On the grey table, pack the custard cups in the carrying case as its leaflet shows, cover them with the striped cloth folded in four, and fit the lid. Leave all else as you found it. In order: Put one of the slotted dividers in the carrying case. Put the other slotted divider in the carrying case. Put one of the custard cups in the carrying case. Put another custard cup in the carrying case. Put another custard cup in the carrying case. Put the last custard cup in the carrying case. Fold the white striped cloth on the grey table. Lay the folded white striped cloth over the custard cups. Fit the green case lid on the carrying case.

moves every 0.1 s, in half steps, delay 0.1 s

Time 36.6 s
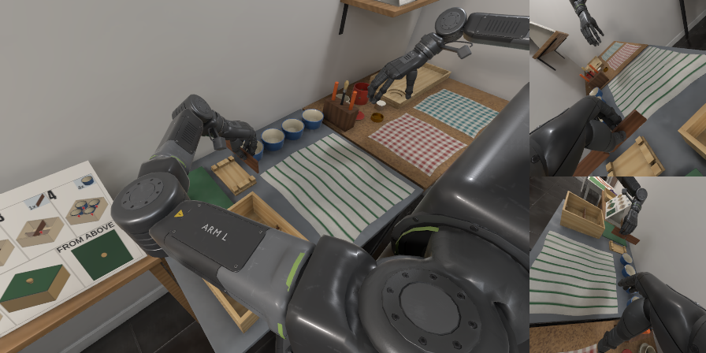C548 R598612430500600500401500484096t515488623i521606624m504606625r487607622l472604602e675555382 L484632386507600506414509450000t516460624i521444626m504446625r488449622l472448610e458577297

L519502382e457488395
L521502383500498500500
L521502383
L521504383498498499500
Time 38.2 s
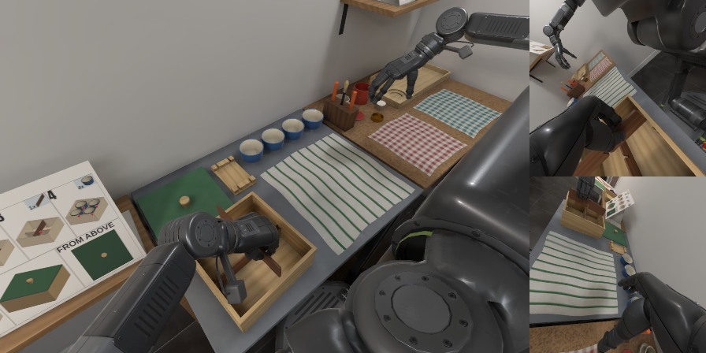C548 R599612429500600500401500484096t515488623i521606624m504606625r487607622l472604602e675555382 L496633310506600507416509446000t516460624i521444626m504446625r488449622l472448610e452568225

L497500500500498500500
hold
hold
L499508502499504502500
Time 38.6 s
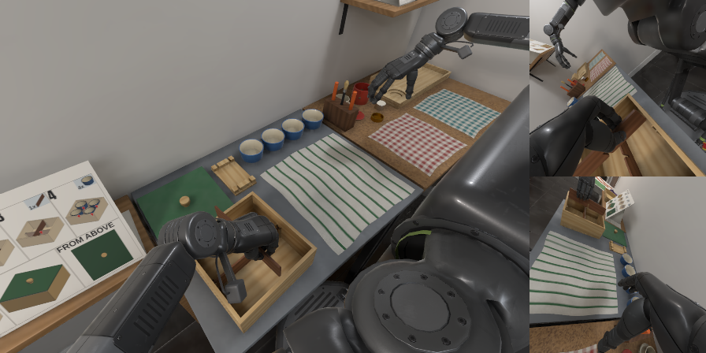C548 R599612429500600500401500484096t515488623i521606624m504606625r487607622l472604602e675555382 L496634311506600506417509445000t516461624i521444626m504446625r487450621l472448610e452568225

L499516502499506504500
L499524502499506504500
L499528502
L499536502
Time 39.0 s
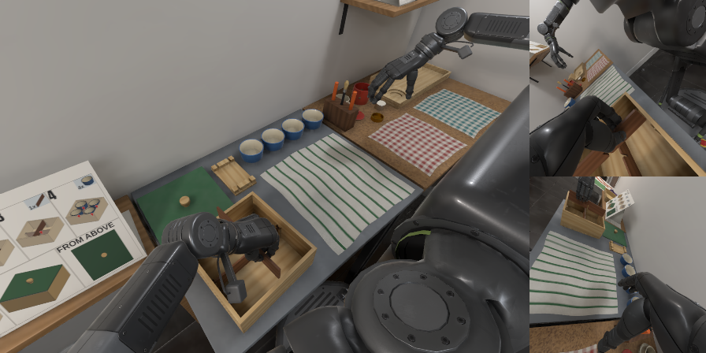C548 R599612429500600500401500484096t515488623i521606624m504606625r487607622l472604602e675555382 L496637311504600505415507448000t516461624i521444626m504446625r487450621l472448610e452569227

L498542499
L498542499
L498538499
L498534499e497506510
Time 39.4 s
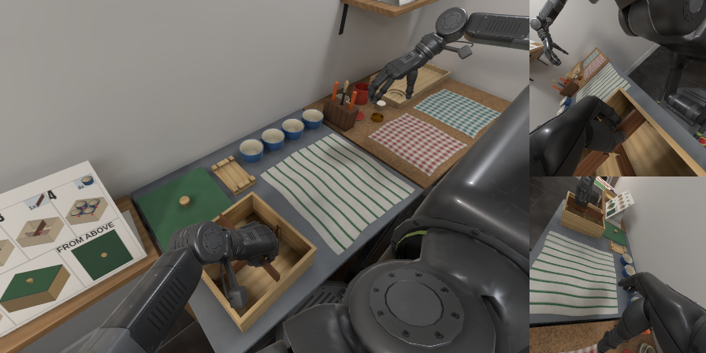C548 R599612429500600500401500484096t515488623i521606624m504606625r487607622l472604602e675555382 L496645311504600505415506448000t516461624i521444626m504446625r487450621l472448610e451572229

L498534499
L499540502
L500546500
L498546499
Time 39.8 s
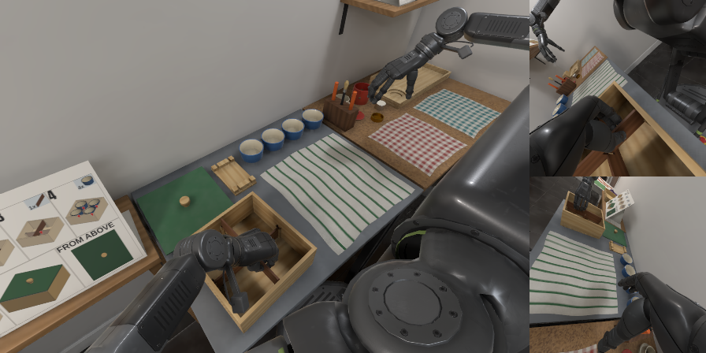C548 R599612429500600500401500484096t515488623i521606624m504606625r487607622l472604602e675555382 L496652311504600505415506448000t516461624i521444626m504446625r487450621l472448610e451575231

L498538499
L498524499
hold
hold
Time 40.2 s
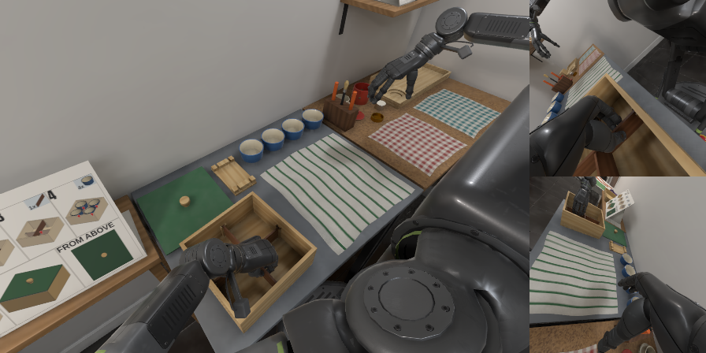C548 R599612429500600500401500484096t515488623i521606624m504606625r487607622l472604602e675555382 L496660311504600505415507448000t516461624i521444626m504446625r487450621l472448610e451578233

hold
Ri499500500m500493500r500499500
Ri497500500m500467494r500480501l501492504
Ri495500500m501444473r501448487l503463506
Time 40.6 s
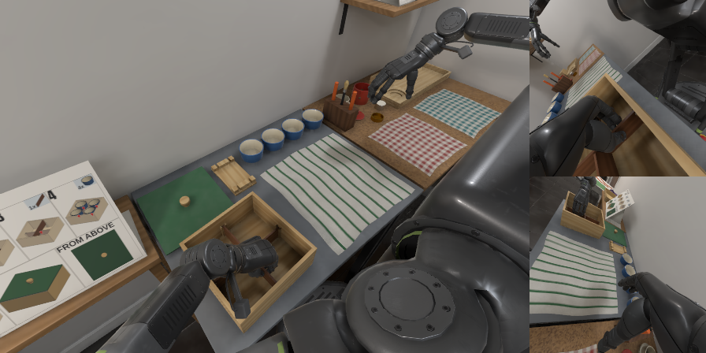C548 R599612429500600500401500484096t515488623i520606624m504596625r487603622l472603603e675555382 L496660311504600506415506448000t516461624i521444626m504446625r487450621l472448610e451578233

Ri495500500m502447456r502436457l507439486
Rm502470459r502456447l507444458
Rm501491477r502484459l505471452
Rm501497491r501498485l501495470
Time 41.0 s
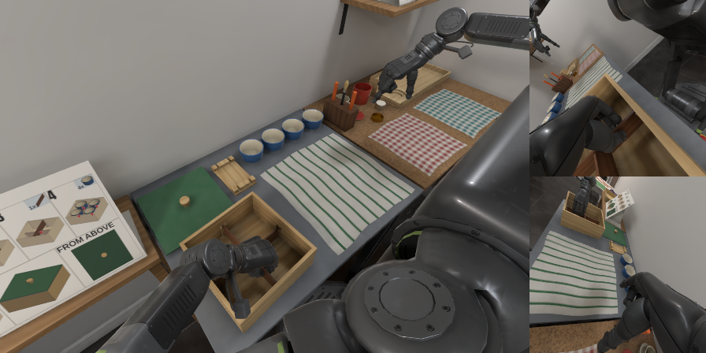C548 R599612429500600500401500484072t515488623i515605624m506544582r489540577l480539580e675555382 L496660311504600506415506448000t516461624i521444626m504446625r487450621l472448610e451578233

Rm500499495r500500498l500501492
Rm500500496r500500498l500500498 Lt500487495m500503498r501501499
Rr500500498l500500498 Lt500492497i499506498m500502499r500501500
Rr500500498l500500498 L498500499t500498500i500501500m500501500r500501500
R498496499r500500498 L498498499t500501500i500499500m500499500r500499500l500499500
